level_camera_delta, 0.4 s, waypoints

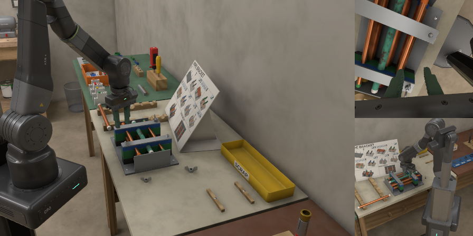R -202 582 1116, 1 100 -1, -68 0 -74, 36. Base. Camera 724, 1 45 89, 100 -2 0

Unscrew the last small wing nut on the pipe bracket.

R470520556501512500500 B500500500
